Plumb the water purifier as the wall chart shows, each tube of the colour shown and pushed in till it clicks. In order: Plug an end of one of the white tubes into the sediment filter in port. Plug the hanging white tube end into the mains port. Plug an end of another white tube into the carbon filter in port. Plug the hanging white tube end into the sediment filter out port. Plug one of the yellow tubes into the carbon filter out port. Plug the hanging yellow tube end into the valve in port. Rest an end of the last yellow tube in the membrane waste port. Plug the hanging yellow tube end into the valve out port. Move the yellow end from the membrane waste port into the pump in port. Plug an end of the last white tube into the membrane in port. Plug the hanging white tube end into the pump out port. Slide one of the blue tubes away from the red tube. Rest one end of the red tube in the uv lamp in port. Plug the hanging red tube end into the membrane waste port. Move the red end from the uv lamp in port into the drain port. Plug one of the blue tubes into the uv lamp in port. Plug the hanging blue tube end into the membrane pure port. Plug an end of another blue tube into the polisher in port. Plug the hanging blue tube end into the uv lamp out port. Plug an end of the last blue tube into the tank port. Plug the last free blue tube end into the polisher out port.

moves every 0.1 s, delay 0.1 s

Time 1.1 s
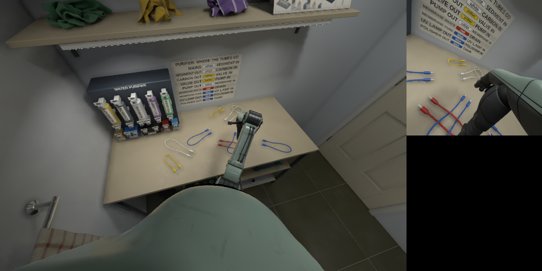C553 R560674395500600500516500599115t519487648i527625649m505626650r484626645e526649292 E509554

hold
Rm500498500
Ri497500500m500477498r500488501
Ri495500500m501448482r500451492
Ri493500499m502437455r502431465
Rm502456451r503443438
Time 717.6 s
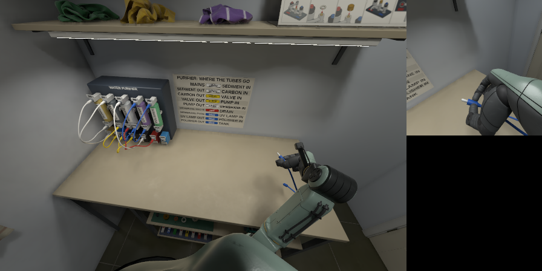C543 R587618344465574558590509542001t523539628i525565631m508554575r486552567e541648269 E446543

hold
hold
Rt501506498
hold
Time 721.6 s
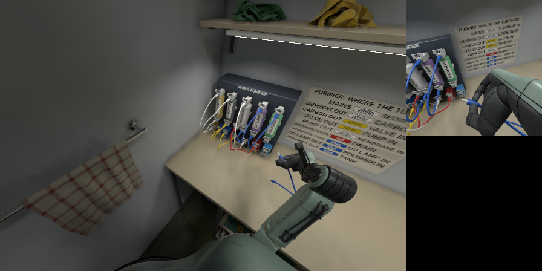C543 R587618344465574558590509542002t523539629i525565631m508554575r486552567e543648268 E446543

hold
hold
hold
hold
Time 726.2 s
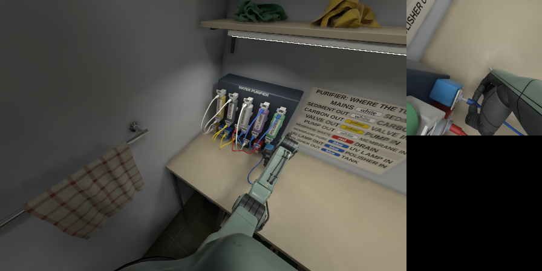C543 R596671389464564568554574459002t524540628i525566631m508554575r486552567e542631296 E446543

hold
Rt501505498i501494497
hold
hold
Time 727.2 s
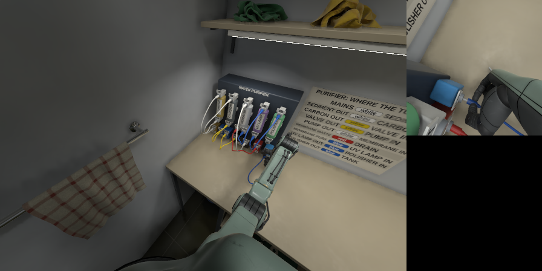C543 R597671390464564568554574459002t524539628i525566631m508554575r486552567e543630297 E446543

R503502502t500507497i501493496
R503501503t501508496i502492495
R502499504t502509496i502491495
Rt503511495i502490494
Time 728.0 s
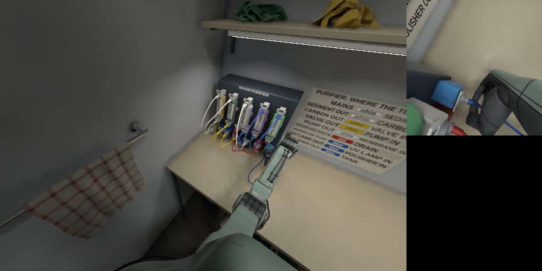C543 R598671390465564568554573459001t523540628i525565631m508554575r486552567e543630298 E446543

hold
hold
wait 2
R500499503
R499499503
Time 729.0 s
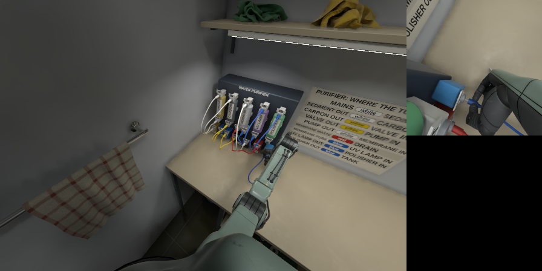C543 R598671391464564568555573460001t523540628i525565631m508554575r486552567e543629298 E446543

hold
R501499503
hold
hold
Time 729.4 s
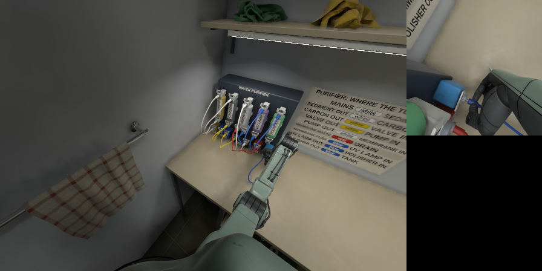C543 R598671391464564568555573460001t523540628i525565631m508554575r486552567e543629298 E446543

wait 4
Rt503519491i504482488m500500501r500499501
Rt504526485i506476482
Rt504527484i506475481
Rt504528484i506473481
R502499502i506473480
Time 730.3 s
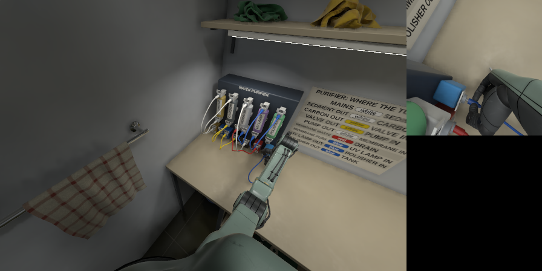C543 R598671391464564568555573460000t523541628i525566631m508554576r486551568e543629298 E446543

Rr500501499
R504498506
R506497510
R508497514
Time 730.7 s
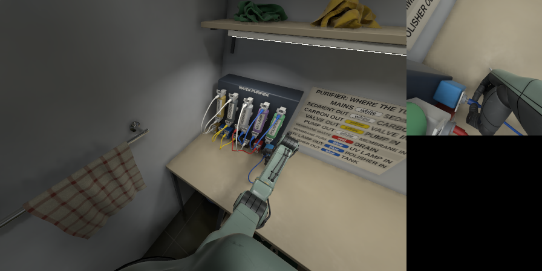C543 R599671392464564568555573459000t523541629i525566631m508554576r486552567e544628299 E446543

R508496516t504527483
R505495514
R502494514
R502494513
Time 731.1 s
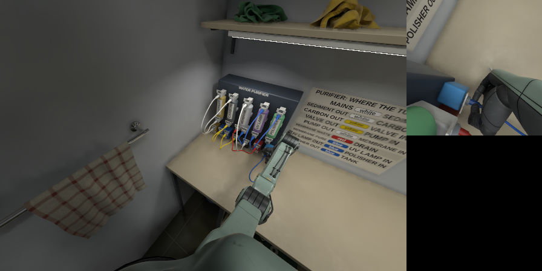C543 R600670394464564567554573459000t519542628i525566632m508554576r486552567e546624302 E446543

R502494513
hold
hold
R501496508
R499498503
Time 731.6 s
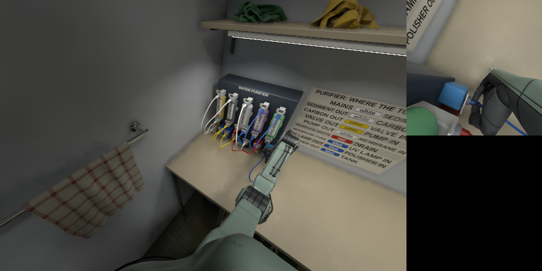C543 R600670394464565568554573458000t518543628i524567632m508554576r486552567e545625301 E446543

R498500499
R497502496
R497502496
R497501497
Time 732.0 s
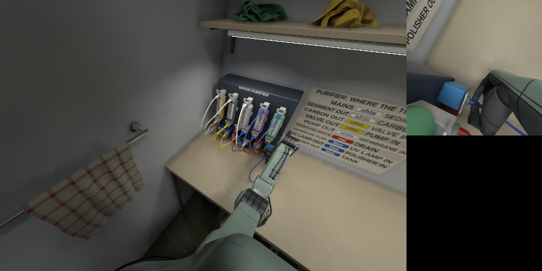C543 R599670393465564568554573459000t520542628i525566632m508554576r486552567e544627299 E446543

hold
hold
R497501497
hold
hold
R499499499
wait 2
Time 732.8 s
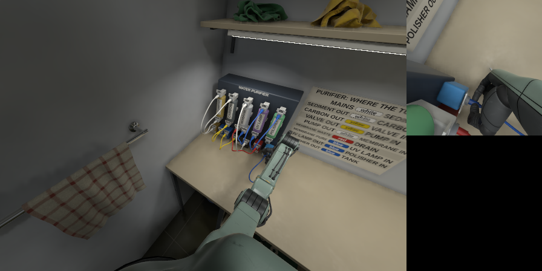C543 R599670393464564568555573460000t521542628i525566632m508554576r486552567e544626299 E446543

hold
R500499500
hold
hold
hold
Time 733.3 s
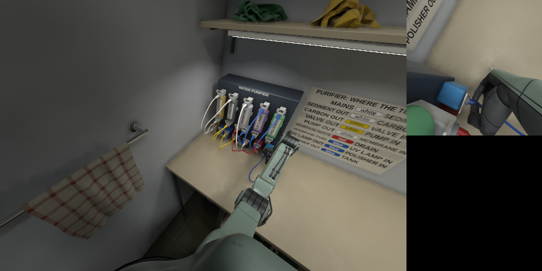C543 R599670393464564568554573459000t520542628i525566632m508554576r486552567e545626299 E446543

R500500500500500500500
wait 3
Rt504522487i505477484
R499500498t501509496i502490495
R498501497t500499500i500499500
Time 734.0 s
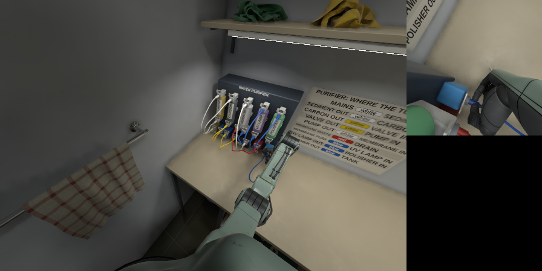C543 R599670393464564568554573459000t520542628i525566632m508554576r486552567e545626300 E446543

R497501497i500501500
hold
Rt500500499i500501499
Rt500498499i500502499
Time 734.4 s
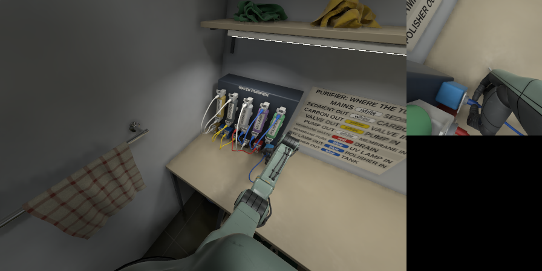C543 R599670392464564568554573459003t521539629i525568632m508554576r486552567e544627299 E446543

Rt500494500i499507499m500499503r500499503
Rt501491501i498512499m500498508r500498506
Rt501494500i499508499m500498509r500499506
Rt501499500m499500507r500499507
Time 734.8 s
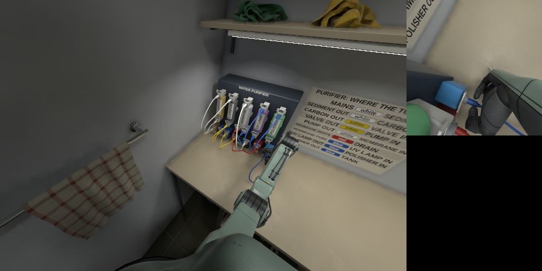C543 R599671392464564568554573459015t522531629i523578631m508552584r486550572e544627299 E446543

Rt501503500i500499500m499501505r500499506
Rt500503500r500498505
R502497498m500500502
R504495494t500501500
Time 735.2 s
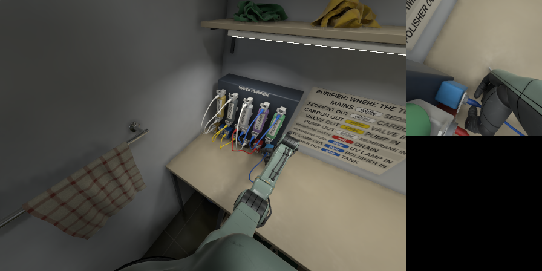C543 R599671392464564568554573459012t522534629i523578631m508553588r486549579e544627299 E446543

R511494487498502498500m500500501
R518496480496504496500
R526502477492506492500
R532509476487509487500
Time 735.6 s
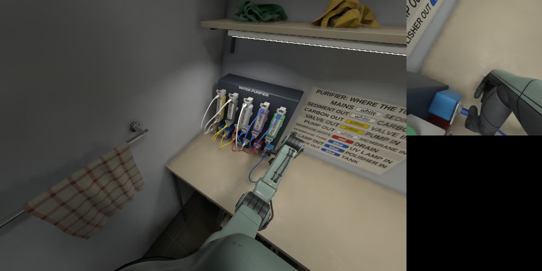C543 R605669385470569566556569454011t522535629i523578631m508552589r486548579e545628297 E446543

R535510480485512483500
R535510485484514481500
R529509484484515479500
R521508480485516478500
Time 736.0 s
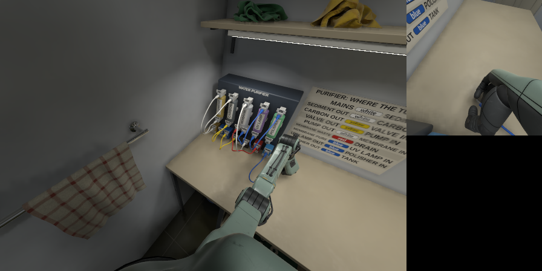C543 R622674376500586551559541431011t522535629i523578631m508552589r486548579e545625300 E446543

R504506479486517480500
R485503480487517483500
R467501489489515487500
R456499498492513491500
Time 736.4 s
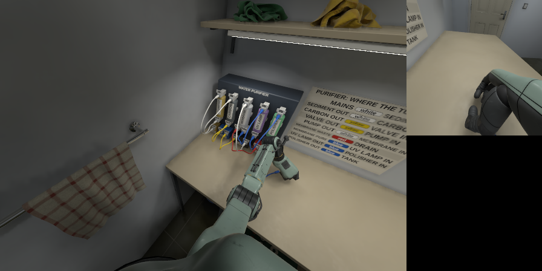C543 R622676366534589529547511412011t522535629i523578631m508552589r486548579e538628303 E446543

R461497504494509494500
R474497505496505497500
R487498503498503499500
hold
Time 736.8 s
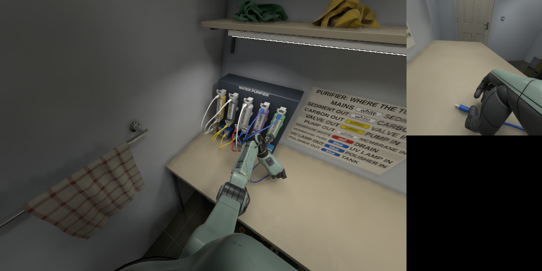C543 R609675367544588518537501407011t522535629i523578631m508552589r486548579e529629307 E446543

R499500500
hold
hold
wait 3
R502501502500497500500t500497500i499503500
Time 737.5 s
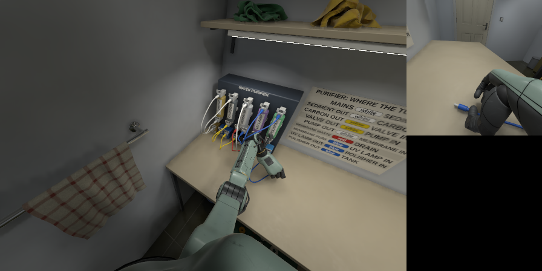C543 R608675367544588517536500407011t522535629i523578631m508552589r486548579e528629308 E446543

R506503503500494500500
R510506504500491500500
R513508505500488500500i500501500
R512506505500489500500
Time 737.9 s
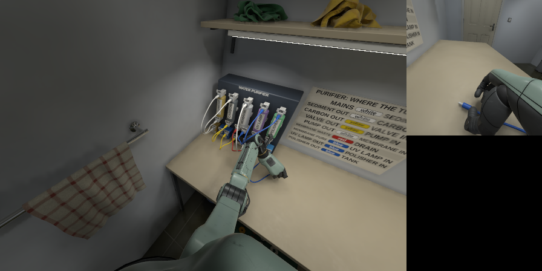C543 R612677369541588522546500411015t522532629i523581631m508553589r486548579e529630307 E446543

R508504503500492500500
R503502502
hold
R500499500
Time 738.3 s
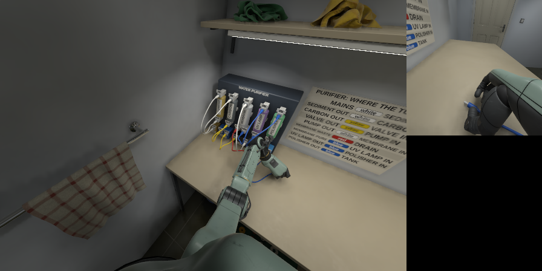C543 R614679370539589525554500416016t522532629i523581631m508553589r486548579e530632305 E446543

hold
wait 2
R500505500
R500511500
R500514499
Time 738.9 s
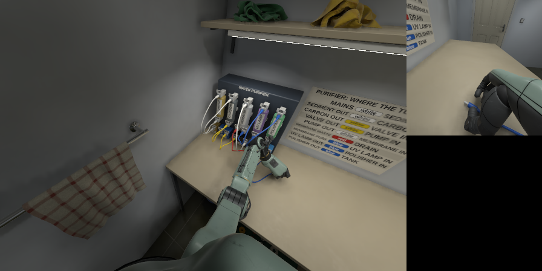C543 R615680370539588525554500416016t522532629i523581631m508553589r486548579e530632305 E446543

R500515499
R500512500
R500507500
hold
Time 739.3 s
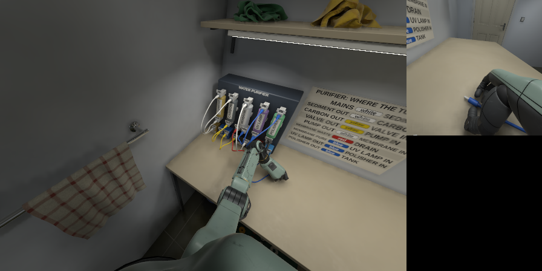C543 R615686370539588526554500416016t522532628i523581630m508553589r486548579e530631305 E446543

hold
Rt500503500i500497500
Rt500505500i500495500
hold
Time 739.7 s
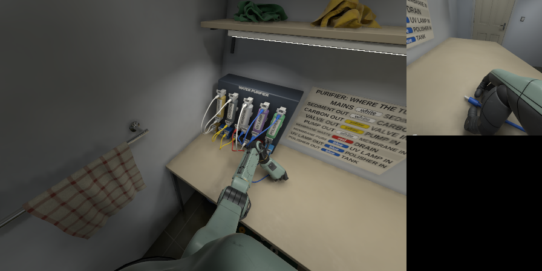C543 R615686370539588526554500416014t523533628i523579630m508553589r486548579e530632305 E446543

Ri501495500
Ri500495500
hold
Rt499502500i500495500
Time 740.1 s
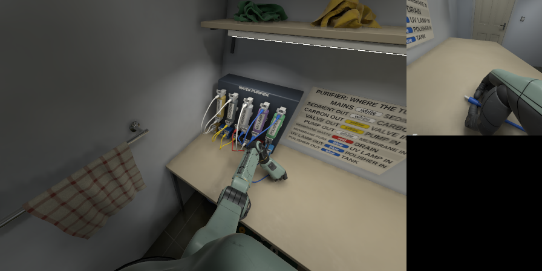C543 R615686370539588526554500416007t523537628i524573630m508553589r486548579e530631305 E446543

Rt499503500
Ri500495500
Rt499499500i500499500
Rt500503499i501496498m500500499r500500499
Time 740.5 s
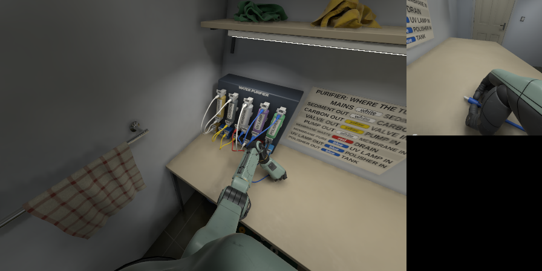C543 R615686370539588526554500416004t523538628i524570631m508553589r486548579e530631305 E446543

Rt501508496i502492495m500500496r500500497
Rt501512495i502489494r500500496
Rm500500496
Rt501512496i502489495m500500496r500500497
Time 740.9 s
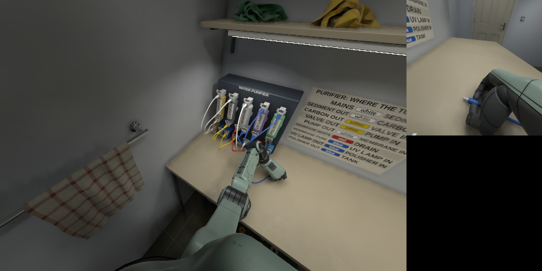C543 R615686370539588526554500416001t523540627i525567629m508553586r486548576e530631305 E446543

Rm500500496r500500497
Rm500500496r500501497
Ri502489494m500500496r500501497
hold
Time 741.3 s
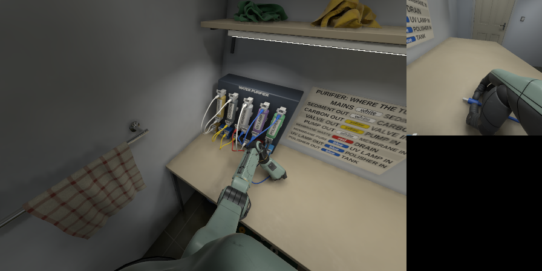C543 R615686370539588526554500416000t523541627i526567630m508553580r486549572e530631305 E446543

Rm500501497r500501497
hold
hold
Rm500501499r500501498
hold
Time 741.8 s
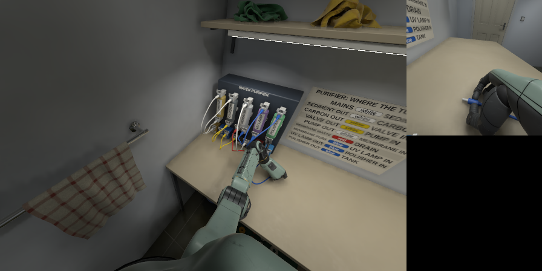C543 R615686370539588526554500416001t522541627i527567630m508554576r486551568e530631305 E446543

hold
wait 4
R499499498
R498496496
R499489494501499502500t503510496i500490495r500501500
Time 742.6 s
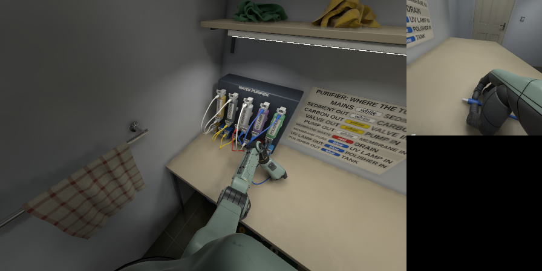C543 R614686369539588526554500416001t522541627i527567630m508555576r486551567e530632304 E446543

R502483493503498504500t502506498i499494497m500500499
R510482494507497509500t502504499i499495498
R517484497510495515500
R515484504513493520500t502507497i501494496
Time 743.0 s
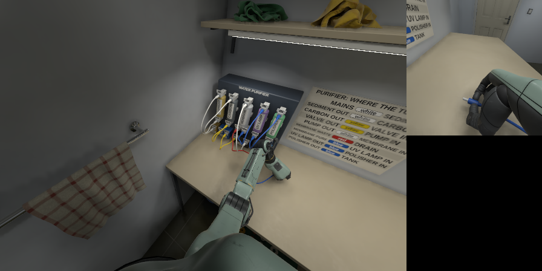C543 R618678368525590536557516419002t523540628i525567631m508555575r486552567e534634299 E446543

R506485510515492522500t501509496i501493496
R490482516516492521500t502510495i502492495
R475478519516492521500t502511495i502491495
R466475518515491520500t502512495i502489494
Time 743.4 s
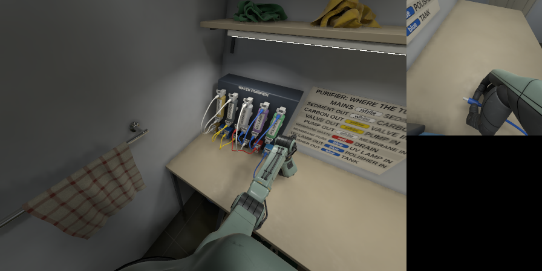C543 R614672374496583555556548432002t522540628i525567630m508555575r486552567e541631297 E446543

R462472517514491518500t502512495
R461469515513491516500t503513495i502488494
R463468514512492515500t503513494
R470472514510493513500
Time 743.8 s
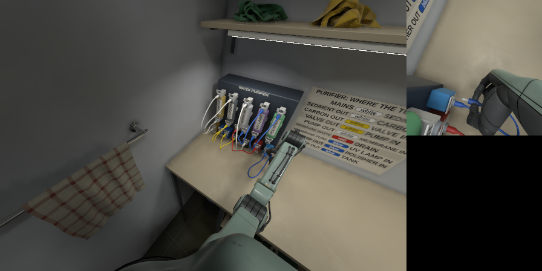C543 R597658382469566569548573452001t522541628i526567630m508555575r486552567e543631296 E446543

R479479514508494511500
R489487512505496507500
R497494508502498503500
R500498504t504511495i500489494
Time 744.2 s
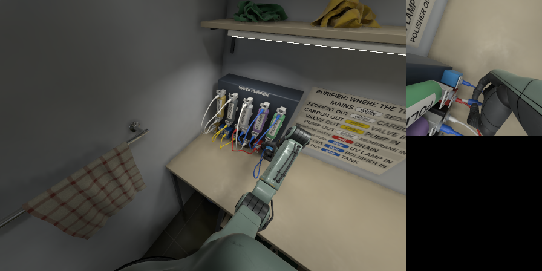C543 R589649387456554572541583463000t521541628i527567630m508555575r486552567e545629297 E446543

R500500501500500501500t504507497i499493497
Rt504506498i499495498
Rt504507497i500493497
R500499500t503509496i501492495
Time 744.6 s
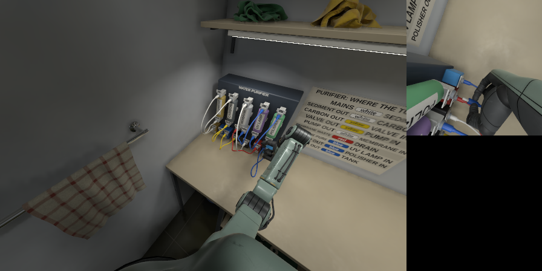C543 R589649388455553572540584463001t523541628i525567631m508555575r486552567e545628297 E446543

Rt502511495i501490494
Rt502512495i502489494
Rt502513494i503488493
hold
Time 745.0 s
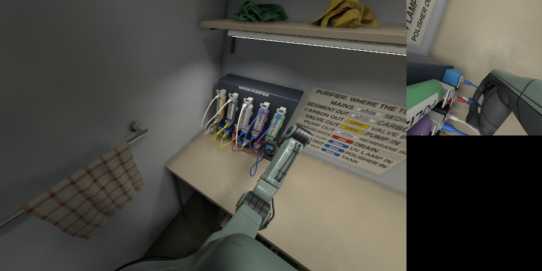C543 R589649388455553572540584463000t523541628i525567631m508555575r486552567e546627297 E446543

hold
Ri500487492
hold
hold
